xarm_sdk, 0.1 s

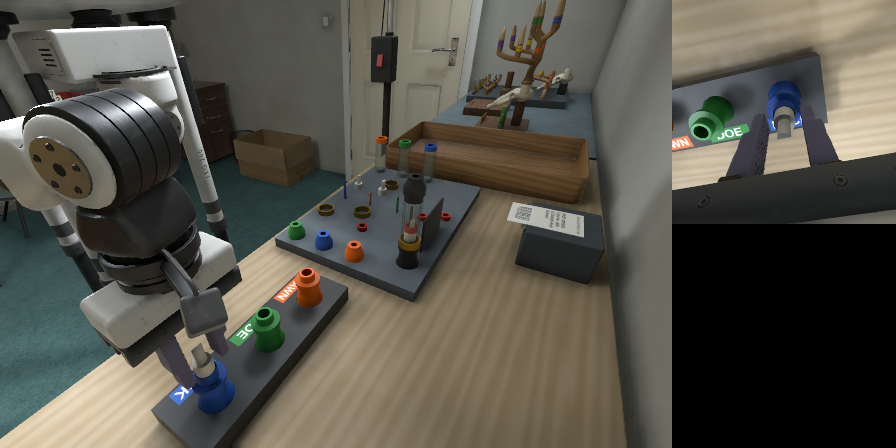R 707 -244 100, -1 0 -100, 4 -100 0, 32. Camera 947 -325 387, -50 68 -54, 82 57 -4
arm.set_servo_cartesian([707.4, -244.5, 100.1, -179.8, 0.4, 2.4])
arm.set_gripper_position(244)

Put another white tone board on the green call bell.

arm.set_servo_cartesian([705.3, -238.1, 131.1, -179.8, 0.4, 2.4])
